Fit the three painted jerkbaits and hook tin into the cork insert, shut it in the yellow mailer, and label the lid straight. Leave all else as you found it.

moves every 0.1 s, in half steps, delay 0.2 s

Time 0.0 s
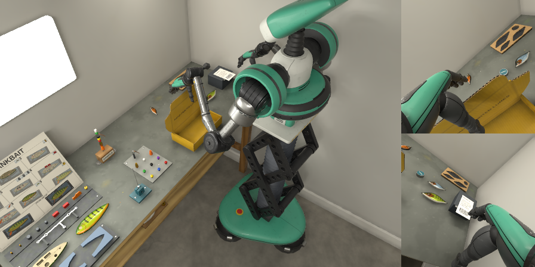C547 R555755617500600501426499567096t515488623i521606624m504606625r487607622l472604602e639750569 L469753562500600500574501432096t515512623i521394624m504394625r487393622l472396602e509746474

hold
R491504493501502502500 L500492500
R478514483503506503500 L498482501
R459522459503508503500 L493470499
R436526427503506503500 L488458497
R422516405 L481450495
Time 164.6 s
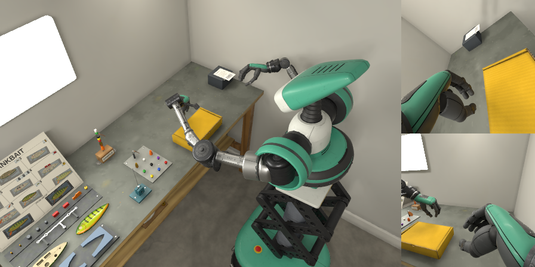C547 R547750585437569464428465560023t515526624i521563625m504565625r488566622l473568609e645778545 L469774554495599514474512404016t515469624i523438625m506438626r490460566l479461560e498737450

R497552614549532499500t500502500i500501501m500501500 L505502496491498495500
R486558610553532497500t500504499i499500500m500499499 L506500498494498496500
R477564603557532495500t499496501i500503501m500501501 L506500498494500496500
R472564592557530495500t500498501 L504500498494500496500
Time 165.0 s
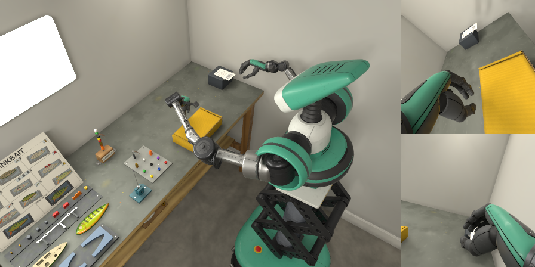C547 R548759612433574502441445560018t515531623i521563625m504564625r488566622l473568609e645779544 L470775553499600507475507403016t515469624i523438625m506438626r490460566l479461560e499735452

R473556568546522496500 L504498498497500497500
R478544544532514497500 L501500497497500499500
R486524523517508499500 L501500497
R494510507
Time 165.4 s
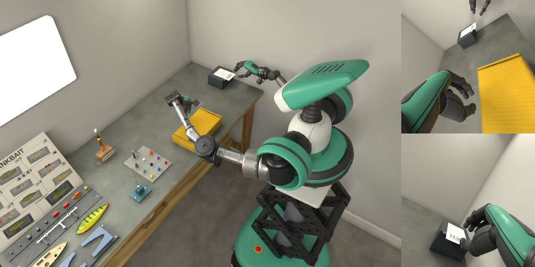C547 R543771631439569539449428547022t515528624i521565625m504565626r488566622l473568609e640782542 L471775553501600504475504403016t515469624i523438625m506438626r490460566l479461560e500734454

hold
hold
R502518499 L500498500
R503536501
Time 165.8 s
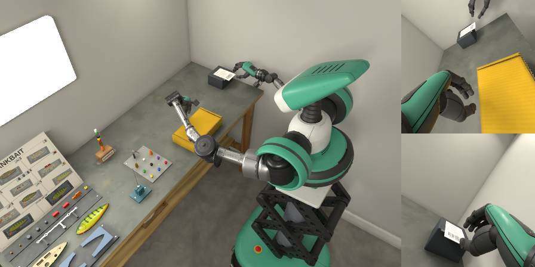C547 R542773633440567544450426544022t515528625i521565626m504565626r488566622l473568609e638782542 L471775552501600504475504403016t515469624i523438625m506438626r490460566l479461560e500734454

R500542504
R494536507
R485524511e489496511
R478510516e478494516
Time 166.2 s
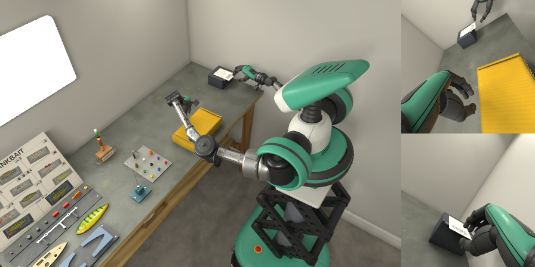C547 R542780633440567544450426544022t515528625i521565626m504565626r488566622l473568609e640782542 L471775553501600504475504403016t515469624i523438625m506438626r490460566l479461560e500734454

R475502517e475492517
R477500516e477492518
R487500510e487496510 L500500500499500498500
R497500503e494500502
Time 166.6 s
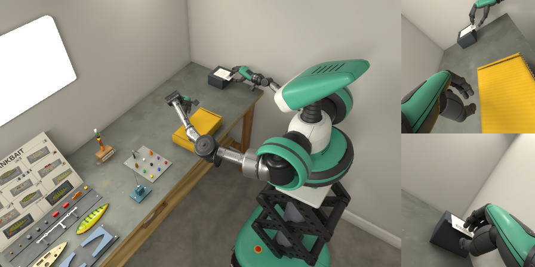C547 R537783637440567544450426545022t515528625i521565626m504565626r488566622l473568609e636781544 L471775553501600504475504403016t515469624i523438625m506438626r490460566l479461560e500734454

Re498500501
hold
Rt500503500i500497500m500497500r500497500l500497500
Rt500506500i500495500m500494500r500495500l500495500
Ri500494500r500495500l500495500
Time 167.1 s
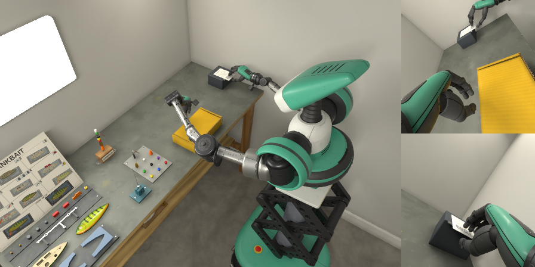C547 R536783638440567544450426545022t515528625i521565626m504565626r488566622l473568609e635780546 L471775553502600503475504403016t515469624i523438625m506438626r490460566l479461560e500734455

Rt500505500i500494500m500494500r500495500l500494500
Rt500505500i500494500m500494500r500495500l500494500
Rt500505500i500494500m500494500r500495500l500494500
Rt500505500i500494500m500494500r500495500l500494500
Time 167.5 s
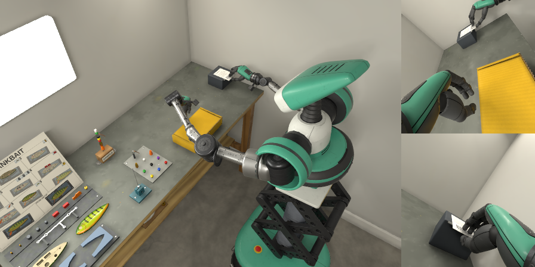C547 R536783638440567544450426545009t515535625i521559626m504558626r488560622l472561609e635780546 L471775553502600503475504403016t515469624i523438625m506438626r490460566l479461560e500734455

Rt500507500i500494500m500499499r500495500l500495500
Rt500508498i500497499m500496498r500493500l500494500
R498502501t501510496i499497498m500496497 L500500500
Rt501512496i499494498m500493498r500494500l501496500
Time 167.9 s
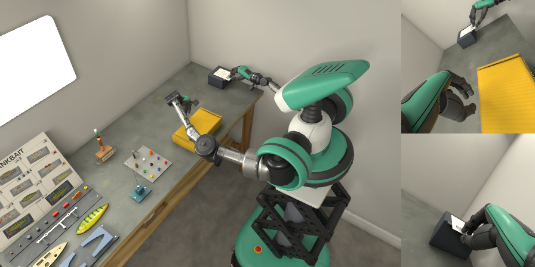C547 R537783638440567544450426544003t515536626i521553626m504556627r487553622l472554610e635780546 L471775552502600503475504403016t515469624i523438625m506438626r490460566l479461560e500734455

Rr500498499
Ri500496499r501498499
Rr501497499
Rr500498499
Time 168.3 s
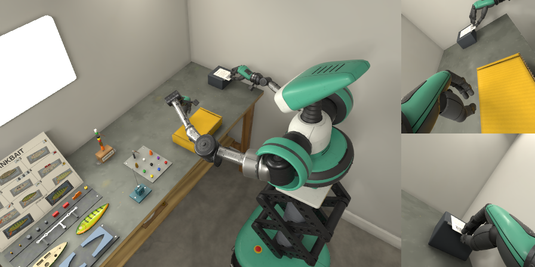C547 R536782638440566545450425544001t515536625i521550625m504553626r487550623l473550610e635780546 L471775552502600503475504403016t515469624i523438625m506438626r490460566l479461560e500734454

R498502501r500499499
R498490501
R499474503
R499464503
R500460500t501512496i500495498
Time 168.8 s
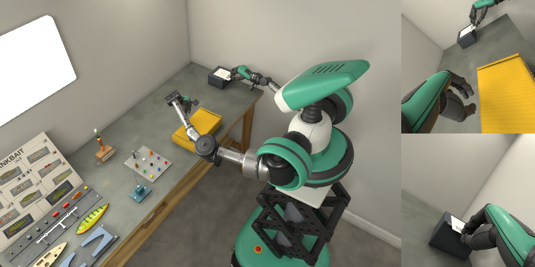C547 R536782638440566544450425544000t515537625i521549625m504553626r487550621l473549610e634780545 L471775552502600503475504403016t515469624i523438625m506438626r490460566l479461560e500734454

R503448497
R507434495t501512496i499492497m501496498
R507422495
R508422494t501514495i499491496
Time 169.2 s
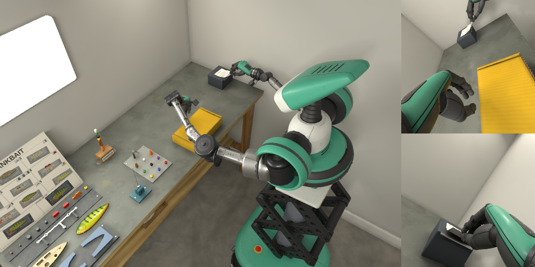C547 R536773638440567544450426544000t515540624i522550625m504551625r488549621l473549610e632780546 L471775553502600503475504403016t515469624i523438625m506438626r490460566l479461560e500734454

R507430495e487492514
R506442498t501516494i499490496m500495498r500499500e488492512
R504466498t501517493m500494497e492494508
Rt502518493i498489495e497496503
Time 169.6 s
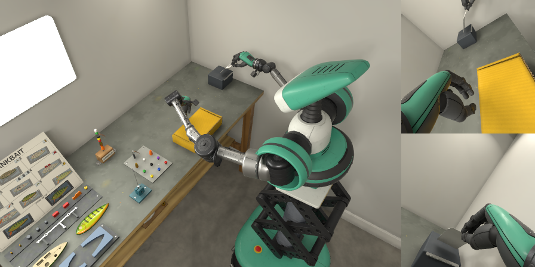C547 R538759637440567544450426544000t515540625i522550625m505551625r488549621l473549610e630779548 L471775552502600503475504403016t515469624i523438625m506438626r490460566l479461560e500734454

hold
Rt502520492i498487494r500499499
R498498496
R495490478t503522491i498486494m500493497
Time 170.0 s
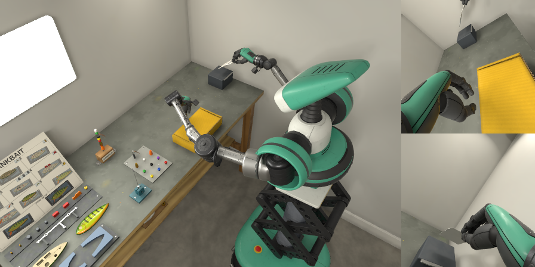C547 R538753636440567544450426545000t515540624i522550625m504551626r488548621l473549610e629778549 L471775553502600503475504403016t515469624i523438625m506438626r490460566l479461560e500734454

R489482455503500501500
R482484423506502504500t504524490i500485493m501492496
R475492395507502506500
R471502380504502505500
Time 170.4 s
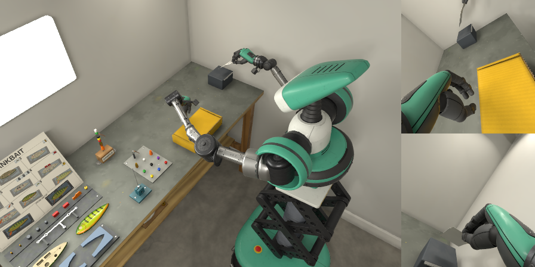C547 R537751632440566544450425544000t514541624i517550625m504550625r488547620l473549610e628780547 L471775553502600503475503403016t515469624i523438625m506438626r490460566l479461560e500734455

R467508377504502505500e494536414
R465512376504502505500t503525489i502485493m500494497e516524430
R465514376504502505500t502520492i503488495m500496498e526516443
R463516377504502505500t501515494i502495498r500501501e524512449
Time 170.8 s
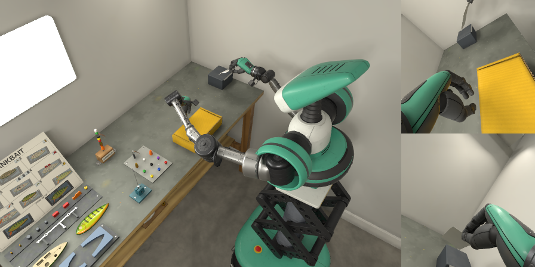C547 R531751608438562548454422542000t515541625i517549625m505550625r488547620l473549610e625788529 L471775552502600503475504403016t515469624i523438625m506438626r490460566l479461560e500734455

R459518378504502505500t501516494e517510454
R455518380e510506461
R454520381503500503500e503504471
R451522384503500503500i498492497r500499500e497502484
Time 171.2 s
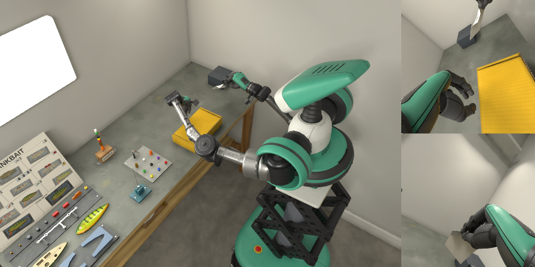C547 R523754581437558551458419540000t515543624i522549625m505549625r488548621l473549610e630791517 L471775553502600503475503403016t515469624i523438625m506438626r490460566l479461560e500734455

R447526386504500505500e489502500
R439526391505498507500e476498519
R431528399505496507500t503515494i499490496r500499500e459494537
R420528419503494507500t503517493i499489496m500496498e441488551
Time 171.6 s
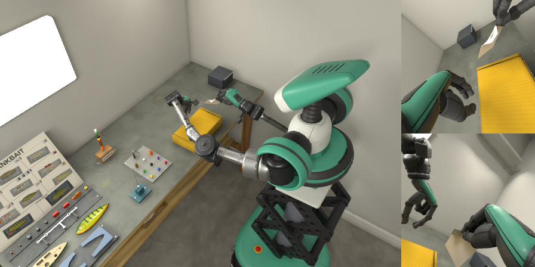C547 R512759556436555553460417538000t514543624i521551626m505549625r488548621l473549610e629792513 L471775553502600503475504403016t515469624i523438625m506438626r490460566l479461560e500734455

R414530445502492506500i499489495r500499500e433480557
R428528485500490504500t503519492i499488495r500498499e446478556
R453522513499492503500t504520491i499487495m500495498e467480551
R477514518t504521491e485488532
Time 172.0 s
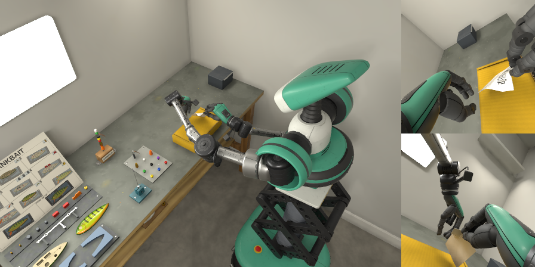C547 R495765538431550552463414534000t514544624i521551626m505549624r488547621l473549610e617789522 L471775552502600503475504403016t515469624i523438625m506438626r490460566l479461560e500734454

Rt503512495i498491496m500499499r500504500l500504500
R500498500t502502500i498498499m500502501r500505501
Rt502502500m500502500
Rt502505499i499497499m500501500
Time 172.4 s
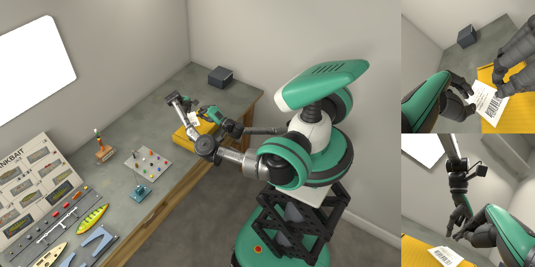C547 R488769540429549550463413533000t514546623i522549625m504548624r487546620l473550610e612786529 L471775553502600503475503403016t515469624i523438625m506438626r490460566l479461560e500734454

Rt502508497i499496498m500499499
R502504499t502511496i499495498
R507516495t502509497
R510526493t502504498i500498499m499500500
R513530490t501500500i501500500m500501501
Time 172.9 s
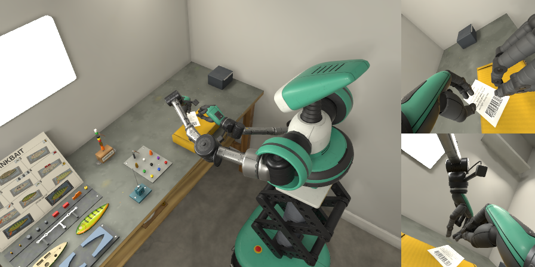C547 R488769540429550550463413533000t514544624i521550625m504549625r487550621l473553610e613786529 L471775553502600503475504403016t515469624i523438625m506438626r490460566l479461560e500734454

R515530489t501500499i501501500
R517528488
R517528488t501501499i500502500m500501500
R517526488t501502499
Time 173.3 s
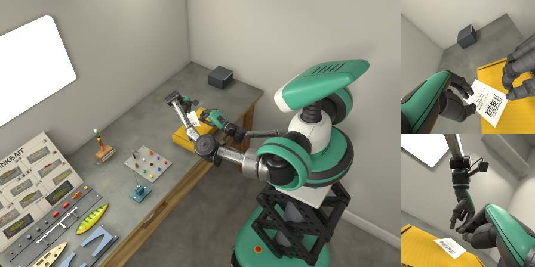C547 R490774538429550550463413533000t513542624i521550625m504549625r487550621l473553610e616788528 L471775553502600503475504403016t515469624i523438625m506438626r490460566l479461560e500734454

R513524490t501503499i500501500
R507512495t501504499m500499500
hold
Ri501502500m500499499
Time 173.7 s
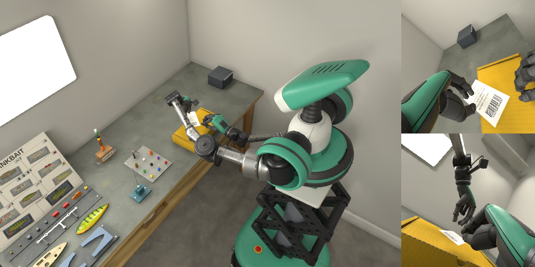C547 R494781536429550550463413533000t513541624i521549625m504551625r487550621l473553610e620788527 L471775553502600503475504403016t515469624i523438625m506438626r490460566l479461560e500734454

Rt501503499m500499499
hold
hold
R500500500
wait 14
Ri501503501
hold
hold
Rt501503499i500502500
R502490506498498496500t500502499i500503500r500501500 L501496497502496499500t500504500i500496500m500496499
R506474519498496486500t500496500i501506501m500504500r500505501l499505500 L504490494508492499500
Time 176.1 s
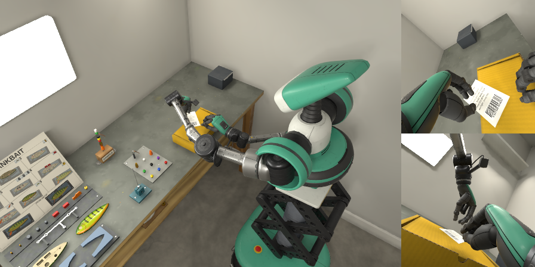C547 R494781536429550550463413533000t513542624i523550626m504550625r487550621l473553610e620788527 L471775553502600503475504403016t515469624i523438625m506438626r490460566l479461560e500734454

R508460538499494472500t500490500i502513501m500508500r500508500l498510500e500488537 L505490487516484496500m500496500
R505454559497490458500t500488500i501514500m500508500r500508500l500507500e489474566 L508498479522474491500
R497460571493482449500t501491501i500513501m500509501r500509500l500506500e475456589 L512504471528468488500
R484472570488474446500i499506499l501504500e463440596 L515510468531466487500
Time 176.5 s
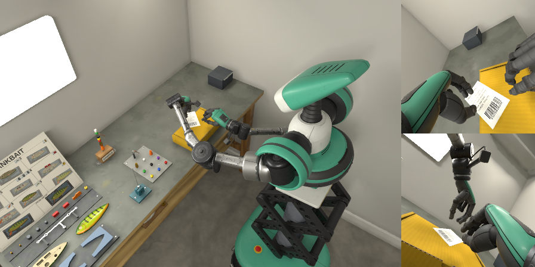C547 R496776542435560547450420533004t513536623i523556627m504555625r488556621l472559610e620787530 L472774551503599511484512402024t515473624i523434625m506434625r490460566l479461560e498737448

R469482561483468449500 L514510466533466486500
R452490551479460455500t501501500i499499499m500501500 L514508466535464485500
R436500538475454463500i499499500 L516506465534462483500
R422510527475448472500 L516502465534464483500
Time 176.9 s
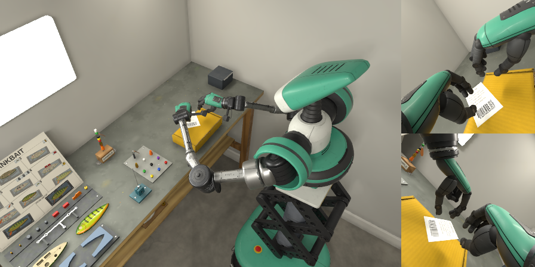C547 R493771554453582533422444527019t514529624i523564626m504562626r487563622l472564610e613776549 L475775546506594532508532405024t515473624i523434625m506434625r490460566l479461560e495747427

R414518513476446480500 L513500469534466483500
R416524501480448489500i499499500 L511500474530470485500
R423528492482452494500 L508500479524474485500
R441534488487464499500 L505502487519480490500
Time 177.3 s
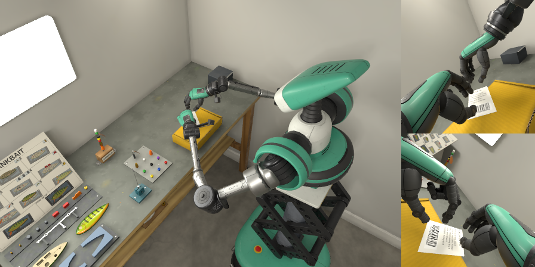C547 R475774559468595500405468498017t514531624i522563626m504562626r487563622l473565610e597759558 L478775539505581559539553425024t515473624i523434625m506434625r490460566l479461560e500757410

R460534489492476501500 L501504493514484492500
R479526492496488500500
R494510496500496500500 L500502500502496499500
hold
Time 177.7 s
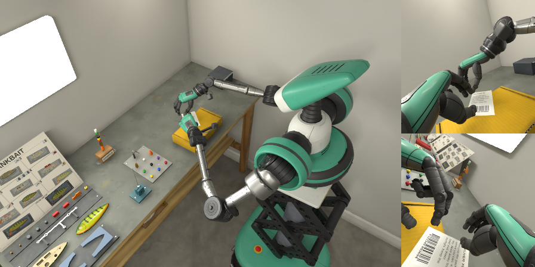C547 R464780557472595485408469478017t514531624i521562626m504562626r487563622l473565610e581751552 L479775536502572570553558438024t515473624i523434625m506434625r490460566l479461560e509768406

R502502499500500500500
R499500498
hold
R500500500
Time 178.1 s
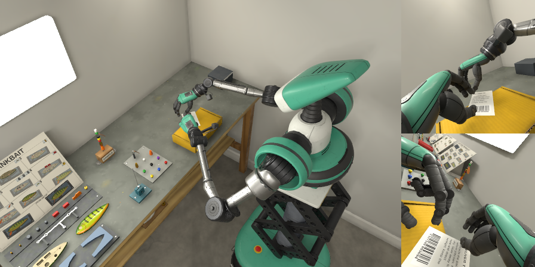C547 R464781557472595484408469477017t514531624i521562626m504562626r487563622l473565610e580750551 L479775537501572570553558439024t515473624i523434625m506434625r490460566l479461560e510769406

R503508503
R507516506
R507518506
R502514504
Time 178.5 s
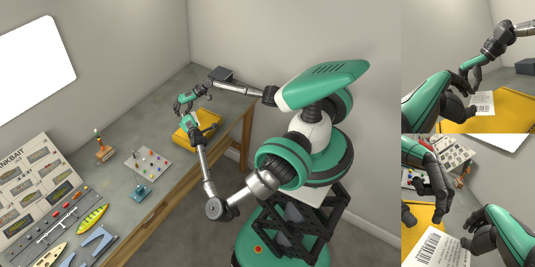C547 R464781557472595484408469477017t514531624i521562626m504562626r487563622l473565610e579750551 L479775537501572570553558439024t515473624i523434625m506434625r490460566l479461560e510769406

R498508501
R500506500
R500506500
R500506500
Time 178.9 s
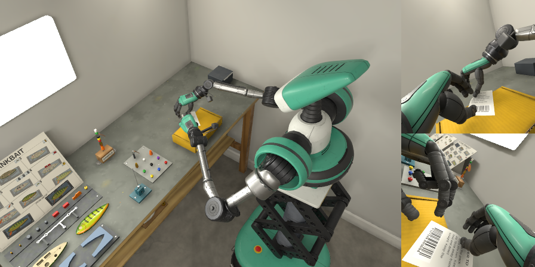C547 R464785558472595484408469477017t514531624i521562626m504562626r487563622l473565610e580751550 L479775537501572570553558439024t515473624i523434625m506434625r490460566l479461560e510769406

hold
R500502500
Rt501501501
hold
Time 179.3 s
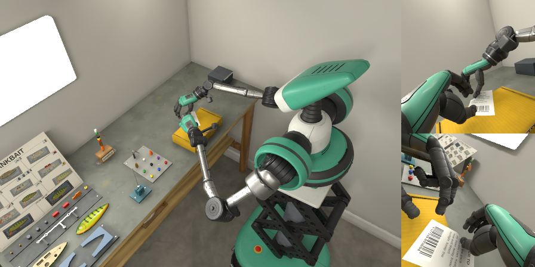C547 R464786558472595484408469477017t514531624i521562626m504562626r487563622l473565610e580751550 L479775537501572570553558439024t515473624i523434625m506434625r490460566l479461560e510769406

R500494500
R500474500t501501500
R502452499
R502442499
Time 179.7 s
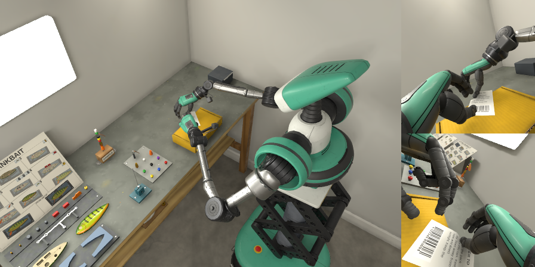C547 R464785558472595484408469477016t515531625i521562626m504562626r487563622l473565610e580751550 L479775537501572570553558439024t515473624i523434625m506434625r490460566l479461560e510769406

R500446500t500499500
R500466500
R500488500
hold
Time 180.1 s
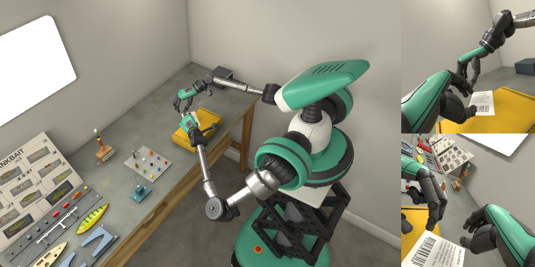C547 R464774558472595484408469477016t515532625i521562626m504562626r487563622l473565610e580748552 L479775537501572570553558439024t515473624i523434625m506434625r490460566l479461560e510769406

hold
hold
B504496505
B512490513
B521484521
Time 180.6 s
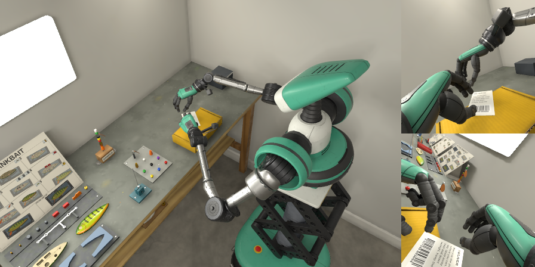C547 R464774558472595484408469477016t515531625i521562626m504562626r487563622l473565610e579748552 L479775537501572570553558439024t515473624i523434625m506434625r490460566l479461560e510769406

B527479528
B531476532
B532475534
B531476533
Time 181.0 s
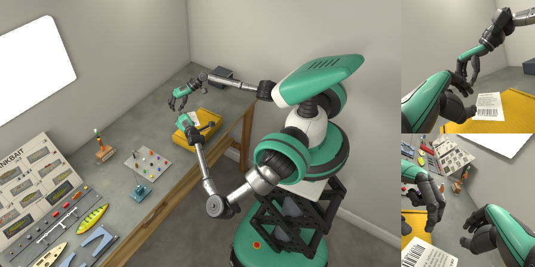C547 R456773559473595483409469472016t515531625i521562626m504562626r487563622l473565610e571748561 L472775539497572570557559442024t515473624i523434625m506434625r490460566l479461560e511769411

B527479529
B521483522
B513489514
hold
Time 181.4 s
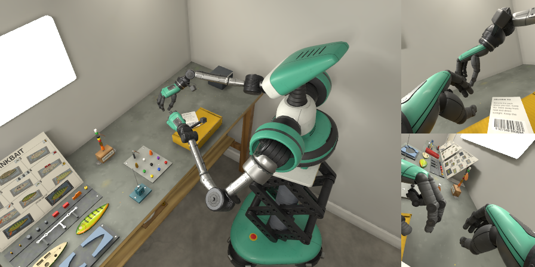C547 R442774561475595480412469463016t515531625i521562626m504562626r487563622l473565610e557748573 L459775542491572569562558448024t515473624i523434625m506434625r490460566l479461560e511769418

hold
hold
hold
R500502504
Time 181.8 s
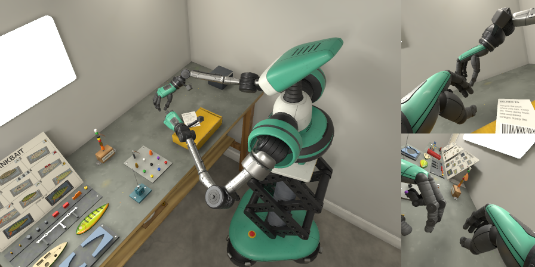C547 R439774561475595479413469461016t515531625i521562626m504562626r487563622l473565610e553748576 L456775542489572569563558449024t515473624i523434625m506434625r490460566l479461560e511769420

hold
hold
hold
R518500506496492506500t500498500i500503500m500503500r500502500l500503500 L508500492497504503500t500497500i500504500m500504500
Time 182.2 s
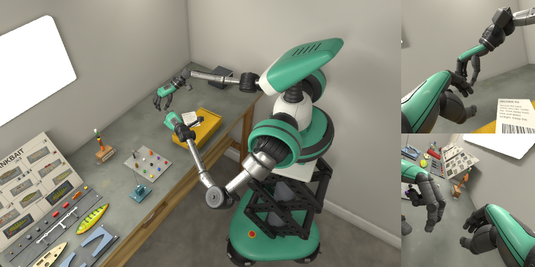C547 R439774561475595479413469461016t515531625i521562626m504562626r487563622l473565610e553748576 L456775542489572569563558449024t515473624i523434625m506434625r490460566l479461560e511769420

R536506513491482510500t500495500i500505500m500505500r500505500l500505500 L514502487491510508500t500496499i500502499m500502499
R561518526485472515500 L526506478486516513500t501486496i500506498m500507497r500500498l500499498
R583524532479464522500 L535510470481520517500t500499500i501500500m500501500r499500500l500499500
R598526536474460526500 L543506462478524520500t501494499i500504500m500504499r500500499l500500499
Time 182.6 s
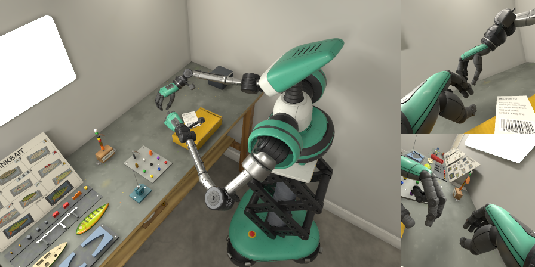C547 R441774561473594477416466458018t515530625i521564626m504564626r487564622l473566610e556751578 L457776541489573568561559447021t515472624i523436625m506435625r490460566l479461560e510767417

R601520538473458529500 L547502458476528521500t501489496i499507498m500506498r500500497l500500498
R592516537473460529500 L542500460476526521500t500503501i500499500m500499500r500500501l500500501
R579512532474464526500 L533500466479522518500t500498500i500501500m500502500r500500499l501500500
R557514521480472519500 L525504476485518511500t499510504i501495502m500495503r500500502l500500502
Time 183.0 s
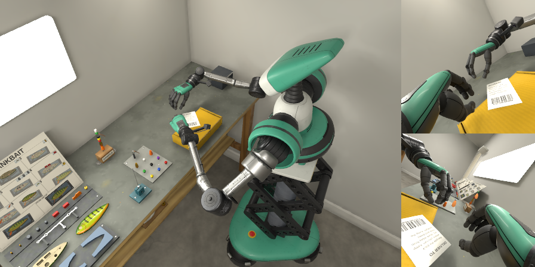C547 R461778568466581453440443444026t515526625i521567626m504567626r487568622l473569610e568762582 L466777533488581557541556428007t516462622i523441624m506441623r490460565l479461558e506756407

R536516513487480514500 L515510485490512507500r500500501
R515510504492488508500 L508508492495506504500m500497501
R504502500
hold
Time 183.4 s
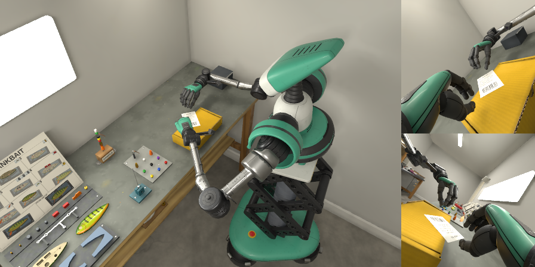C547 R474781573466568435462427443026t515526625i521567626m504567626r487568622l473569610e570763582 L472779527486586549525551418013t515466624i524439625m506439625r490460565l479461559e505748401

hold
hold
hold
R499516498 L501508502
R498528494 L501516502
